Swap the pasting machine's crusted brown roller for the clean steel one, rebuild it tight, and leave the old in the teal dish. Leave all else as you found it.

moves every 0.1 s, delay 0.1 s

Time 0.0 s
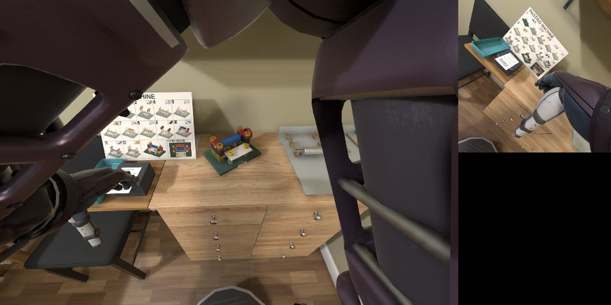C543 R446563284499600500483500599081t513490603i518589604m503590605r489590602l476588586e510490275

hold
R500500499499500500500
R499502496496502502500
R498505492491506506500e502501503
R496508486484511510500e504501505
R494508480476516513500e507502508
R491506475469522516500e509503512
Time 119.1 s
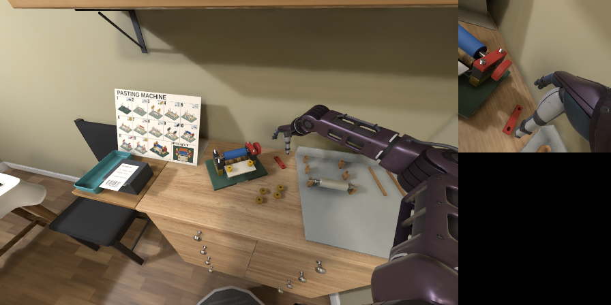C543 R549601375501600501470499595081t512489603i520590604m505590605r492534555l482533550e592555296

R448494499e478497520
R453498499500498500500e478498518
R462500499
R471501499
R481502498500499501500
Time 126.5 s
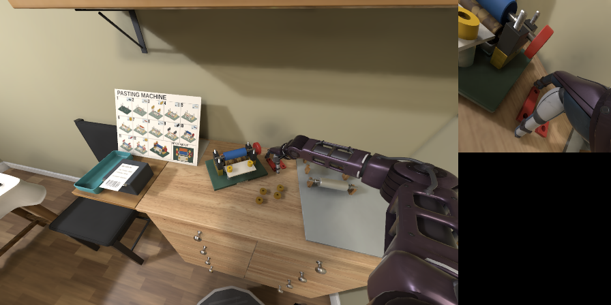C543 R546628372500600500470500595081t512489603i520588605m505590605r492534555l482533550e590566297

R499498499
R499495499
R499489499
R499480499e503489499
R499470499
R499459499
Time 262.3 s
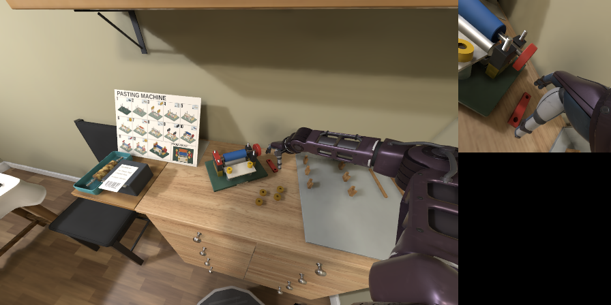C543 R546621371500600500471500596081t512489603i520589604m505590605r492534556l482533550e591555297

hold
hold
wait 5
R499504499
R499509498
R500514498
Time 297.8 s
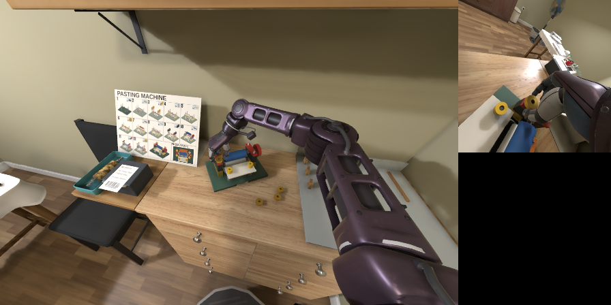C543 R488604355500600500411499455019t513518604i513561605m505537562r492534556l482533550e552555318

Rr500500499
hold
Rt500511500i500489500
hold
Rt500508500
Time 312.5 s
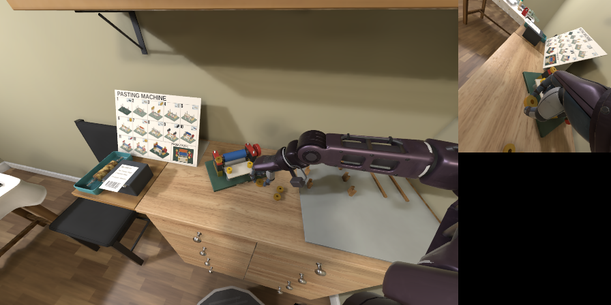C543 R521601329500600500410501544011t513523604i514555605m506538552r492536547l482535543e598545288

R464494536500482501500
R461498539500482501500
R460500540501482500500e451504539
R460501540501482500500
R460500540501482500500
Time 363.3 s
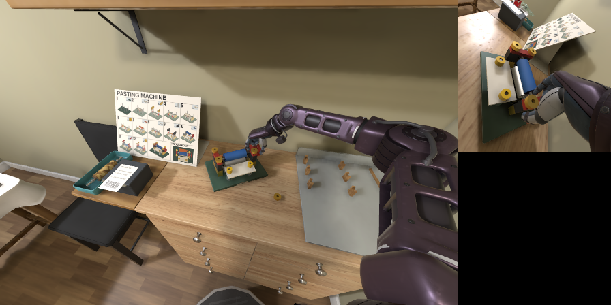C543 R523604367500600500410500544026t512513605i512566606m505536562r492533555l482534549e581549305

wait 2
R499500499500483500500t501503499i501496499l501499501e492504506
R499500499500467500500t501509499i501490499m500500499r500500499l501499499
R498500499500458500500t501503500i501496500m500500499r500501500l501500500
R498500499500460500500t501509499i501492499m500500498r500501499l500500499
R499499499500473500500t500497500i500503500m500500501r500500501l500500501
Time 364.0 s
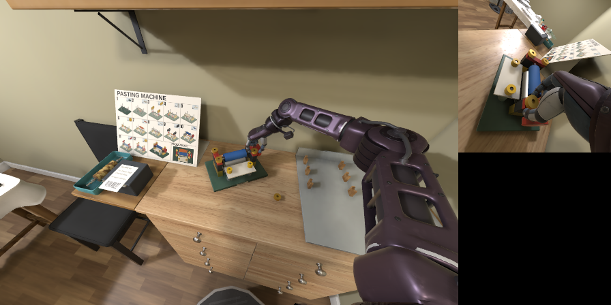C543 R523604367500600500400500502017t513519604i513559605m505536561r492534555l482533549e576553309

R499499499500489500500i499504500
hold
hold
R499499499500500500500t500506500i500495500
Rt500512500i500489500
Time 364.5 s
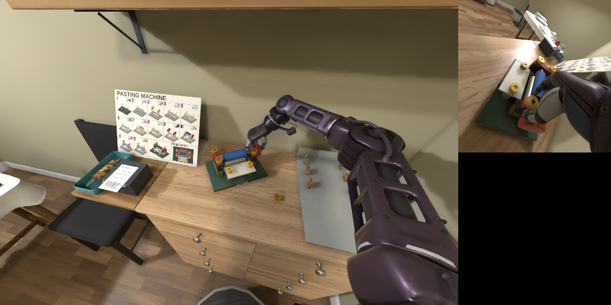C543 R523604367500600500401500485020t513516604i513562605m505536563r492534556l482533550e569555313

R499499499i501489500
Rt500502499i500498499
Rt500508497i501493497m500500498r500500498l500500498
Rt501515495i502486495m500500497
Rt501516495i502484495r500500497l501500498
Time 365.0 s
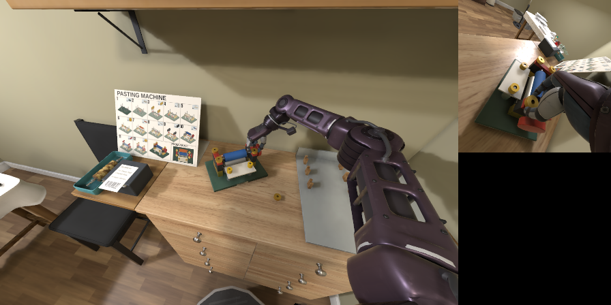C543 R523604367500600500401500485011t513523604i513556605m505537561r492534555l482533549e569555313

Rt501517495m500500497l501500498
Ri503484495r500500498
Rm500500497r500500498l500500498
Rr500500498l500500498
hold
R499499498500505500500m500500497r500500498l500501498
R499499498500514500500
R499499498500521500500
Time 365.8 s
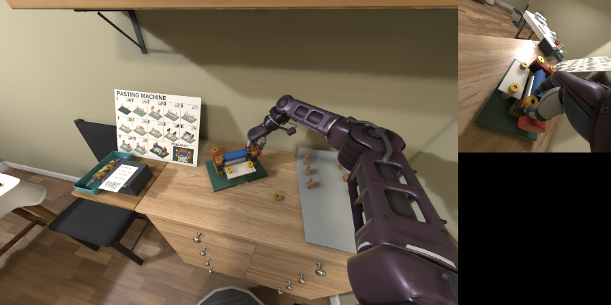C543 R523604367500600500401500488010t513524604i513556605m506537556r492533550l482533545e570555312

R500498499500524500500m500501499r500501499l500501499e519490488
R499498499500525500500
R499499499500525500500t505516495m500501499r500501499l500501499
R499499499500525500500
R500498500500525500500t508516495r500501499
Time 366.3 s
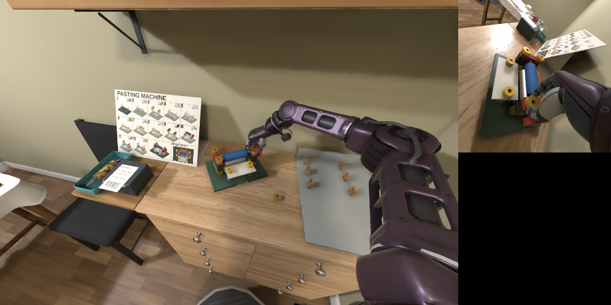C543 R523604367500600499404500527010t509524604i514555605m506538553r492534548l482535543e579551307

R500498500500522500500
R500498499500516500500
R500499499500511500500t509517495r499501499
R499499499500499500500
Rt510517495
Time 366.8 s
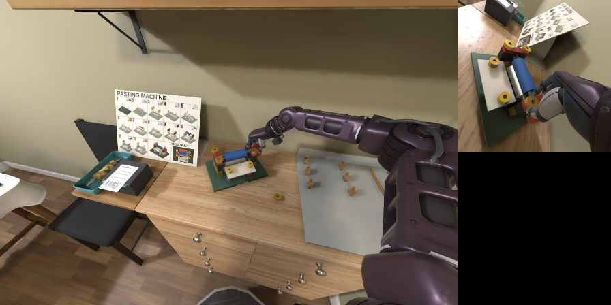C543 R523604367500600499417500556010t509524604i515555605m506538553r492535547l482535543e582547304

hold
hold
Rt510517494i500485495
Rt509515496i500487496
Rt504506499i500495499
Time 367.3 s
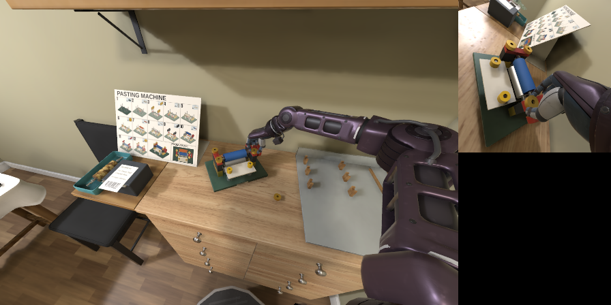C543 R522604367500600499415500552010t510524604i513555605m506538553r491536547l482535543e582548305

Rt500499500i502501500
Rt500497500i501503500
Rt500496500i501504500
hold
Rt501496500i500501500m500499502r500500501l500500501
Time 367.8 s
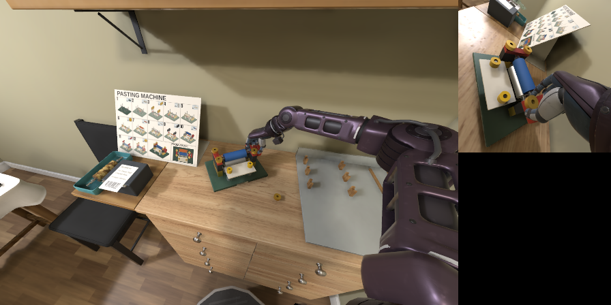C543 R522604367500600499415500553016t510520604i515559605m506538553r491536547l482535543e582548305

Rt502497500i499501500m500499506r501497503l500500503
Ri498501500m500498506r500498505l501497504
Ri498502500m500500505r500499503l500499503
Rt501499500m500500504r500500502l501498503
Rr500501503
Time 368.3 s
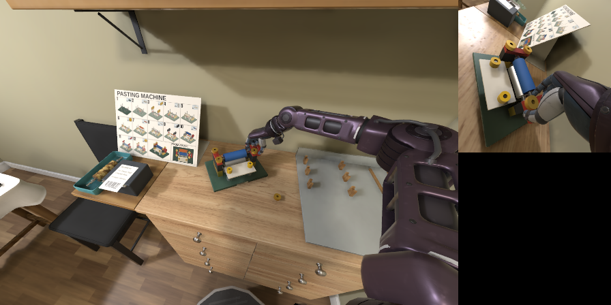C543 R522604367500600499415500553020t512517604i513561605m506536560r492534551l482533547e582548305

Rl501499502
Rr500500503
R500498499m500500501
R499494499l500501501
R500489496t500497500i500503500
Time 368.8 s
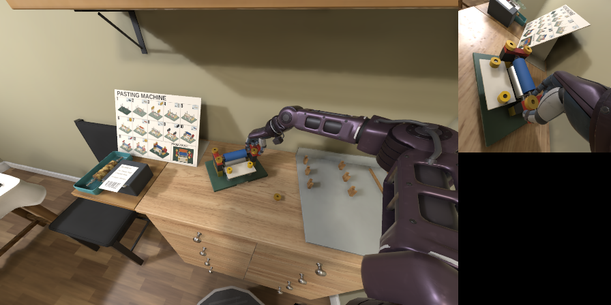C543 R523604367500600499415500553020t512516604i513562605m506536562r492534555l482532549e582548305

R503484490
R509483481500499500500
R516488468500498500500
R521496458e532498468
R523499452500498500500
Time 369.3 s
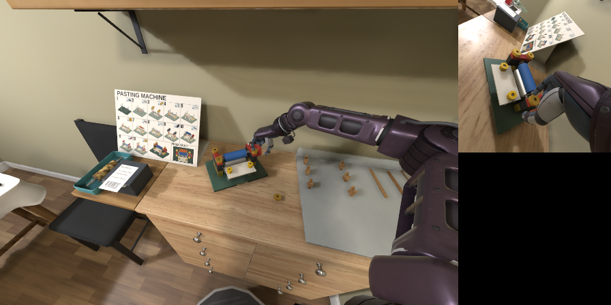C543 R527598358500600500414500551025t512514604i513565605m506536563r492534555l482533550e588546299

R523501451500497500500
R523504452500497499500
R522512456500497499500
R519524462
R514534471
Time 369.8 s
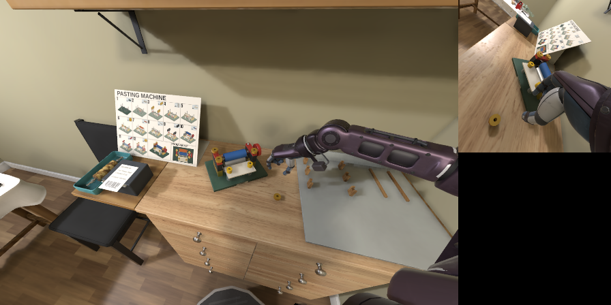C543 R539601336500600501412500548025t512513604i513565605m506536563r492534555l482533550e604549280

R508538483499499500500
R503536492
R500530498
R499523499
R499515500
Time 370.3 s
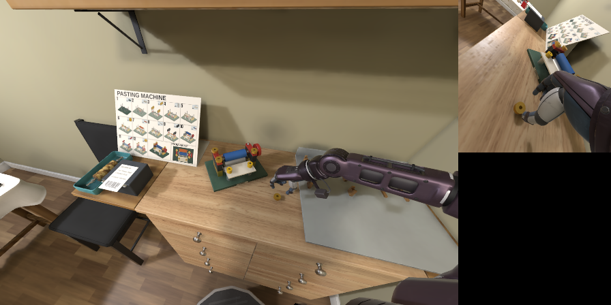C543 R542618330500600500412500547025t512513604i513565605m506536563r492534555l482533550e607555274

R499509499
hold
R499501500
hold
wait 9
R499504500e500498502
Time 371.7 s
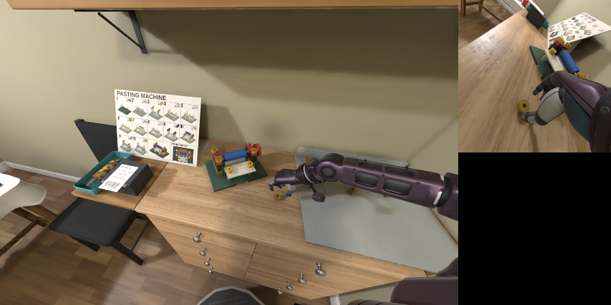C543 R542621330500600500412500547025t512513604i513565605m506536563r492534555l482533550e606556275

R500509500e499499504
R500514500e498501504
R499515500e498503504
R499513499e498502505
R499510499
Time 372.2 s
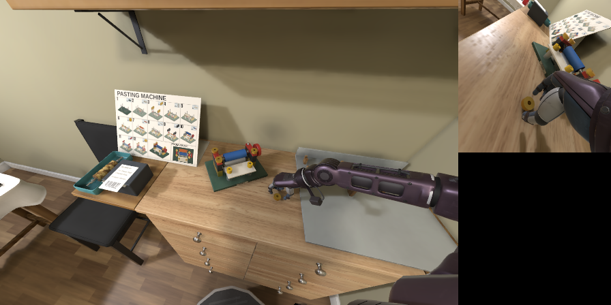C543 R542627330500600500412500547025t512513604i513565605m506536563r492534555l482533550e605556277

hold
hold
hold
Rt500512500i500489500
hold
Rt500503500i500496500
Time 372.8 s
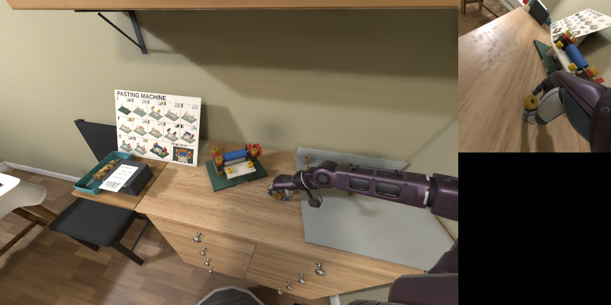C543 R542629330500600500412500547021t512516604i512562605m506536563r492534555l482533550e605556278

Rt501506499i501495499m500500499r500500499l500500499
R499500500t502513496i502487496m500500497r500500498l500500498
Rt502520493i503481493r500500497
Rt502519494m500500497l501500498
Rt502519494i503481494m500500497r500500498l501500498
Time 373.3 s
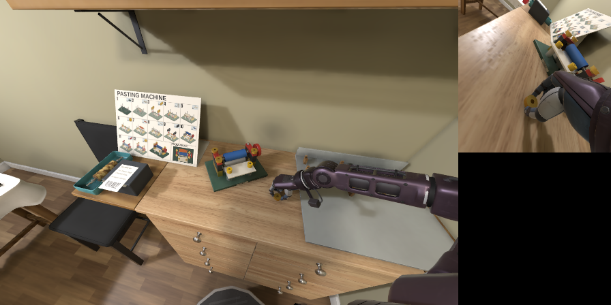C543 R543629330500600500412500547010t513524604i513556605m506536560r492534553l482533548e605556278

Rr500500498
Ri502482494m500500497r500500498l500500498
hold
R499499499m500500497r500500498l500500498
R499495499
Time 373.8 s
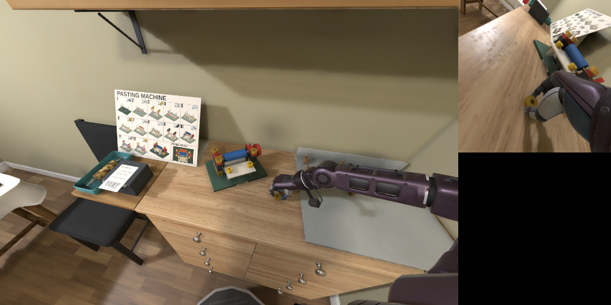C543 R543629330500600500412500547010t512523604i513555605m506536556r492534550l482533546e605556278

R499488499
R499477500m500501499r500501498l500501499
R499466500
R498455501
R496449504
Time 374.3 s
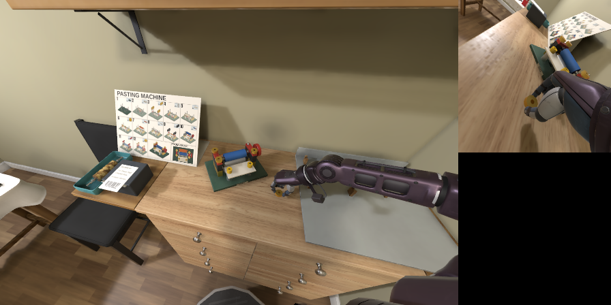C543 R543621330500600500412500547010t512523604i513555605m506537553r492534548l482534544e606555275

R491450514500498500500
R486456526500495500500m500501499r499501499l500501499
R480469539499492500500e478481539
R476483548499490500500e469483548
R474494552500489500500e463489550
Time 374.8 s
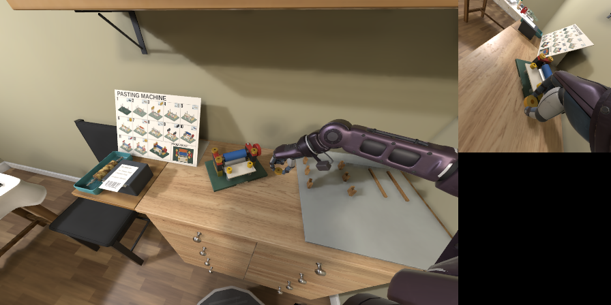C543 R538599339500600500409500542011t512523604i513555605m506538552r491535547l482535543e602549282

R474499551501489500500
R475500551501490500500
R476501550501491500500
R477501547501491499500
R479501541501492499500
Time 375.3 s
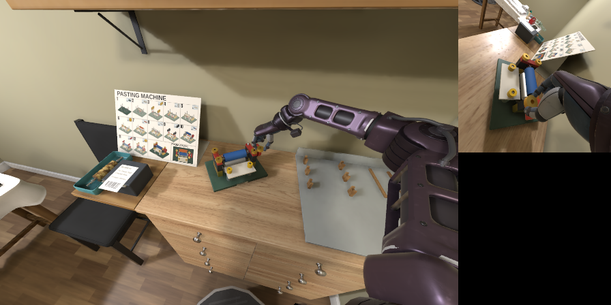C543 R526597365500600499403500524011t512523604i513555605m506538552r491535547l482535543e581547305

R483503532501494500500
R488506523501495500500
R494509513
R497508505
R499505500
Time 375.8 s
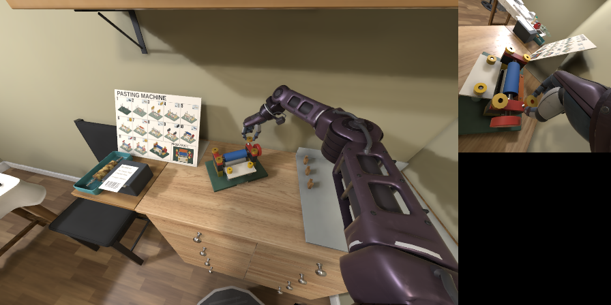C543 R518599380500600499401500513011t512523604i513555605m506538552r491535547l482535543e560552316

hold
R500500499
hold
hold
hold
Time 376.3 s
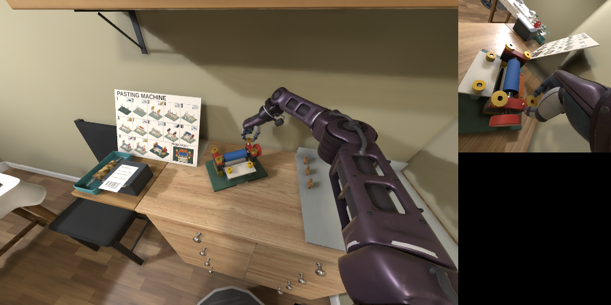C543 R518600381500600500401500514011t512523604i513555605m506538552r491535547l482535543e559553317

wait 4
R499499498
hold
hold
hold
R499499498
R498500497
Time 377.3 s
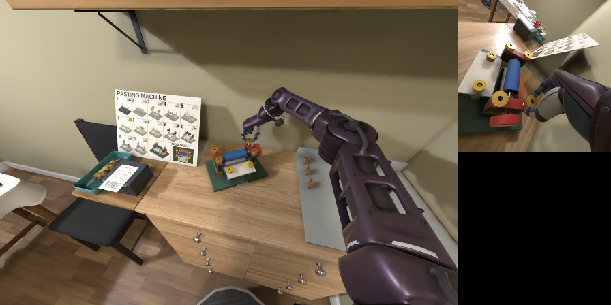C543 R518600380500600500401500514011t512523604i513555605m506538552r491535547l482535543e559553317

R498502497500499500500
R499504497e498498501
R499505498e499498500
R499504499e500501499
R499504499
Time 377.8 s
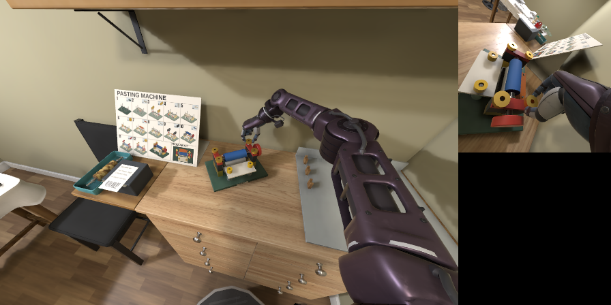C543 R518602380500600500401500513011t512523604i513555605m506538552r491535547l482535543e559553317

R499499499
hold
hold
hold
hold
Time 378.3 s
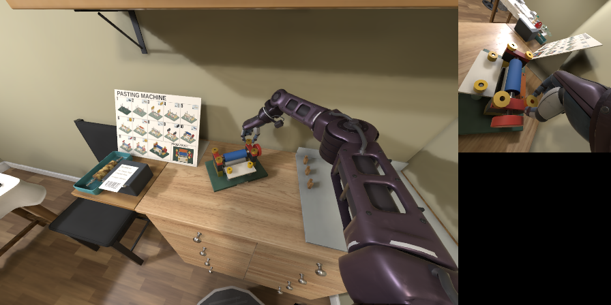C543 R518602380500600500401500513011t512523604i513555605m506538552r491535547l482535543e559553317

hold
R499498499
R499497499
R499496499
R499496499
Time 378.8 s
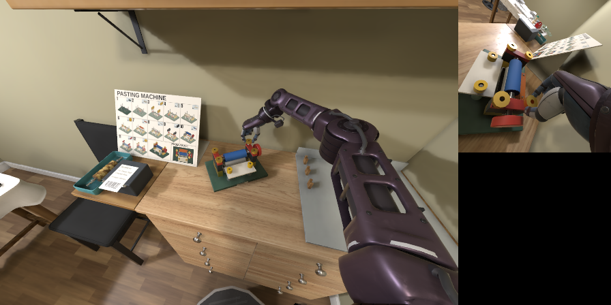C543 R518601380500600499401500513011t512523604i513555605m506538552r491535547l482535543e559553317

hold
R499498499
hold
hold
R499499498
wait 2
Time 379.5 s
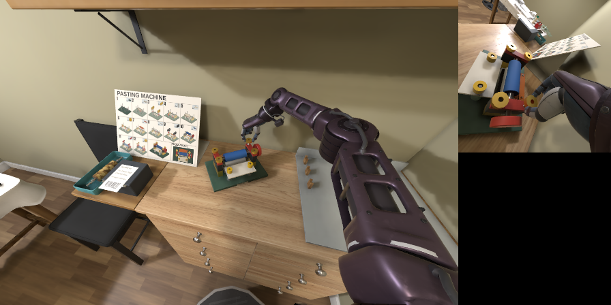C543 R518601380500600500401500513011t512523604i513555605m506538552r491535547l482535543e559552317

hold
R499500499
R499501499
R499503499
R499504499t501519494r500501500
R499504499
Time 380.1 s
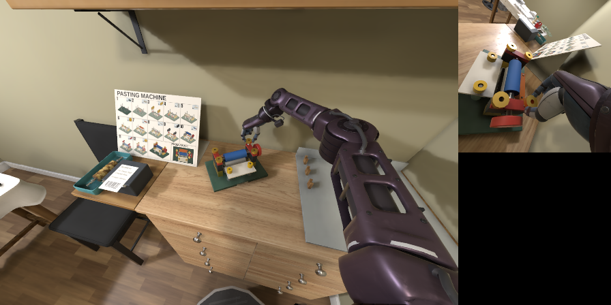C543 R518601380500600499401500513011t512523604i513555605m506538552r491535547l482535543e559553317

R499504499
R499498499
hold
hold
hold
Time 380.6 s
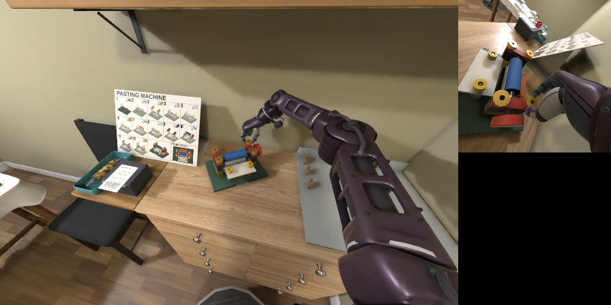C543 R518603380500600499401500513011t511523604i513555605m506538552r491536547l482535543e559553316

hold
hold
R499498499
R499497499
R499495499
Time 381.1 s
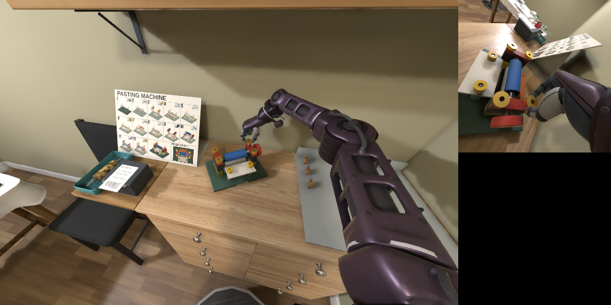C543 R518602380500600500401500513011t511524604i512555605m506538552r491536547l482535543e559553317

Rt504519494
R499497499
hold
hold
hold
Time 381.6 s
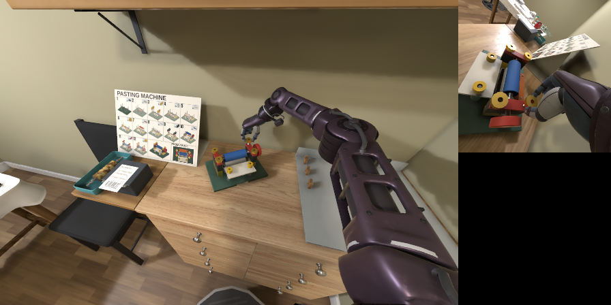C543 R518600380500600500401500513011t512523604i512555605m506538552r491536547l482535543e559552317

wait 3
R500500498499501499500
R500502498
R499503498
R499504498
R499504499
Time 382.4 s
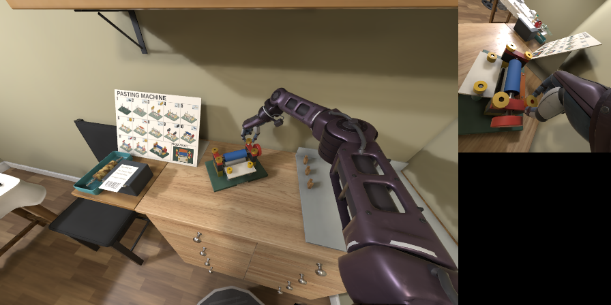C543 R518601380501600498401501514011t512523604i512555605m506538552r491536547l482535543e559553317

R500504499
R499499499
hold
hold
hold
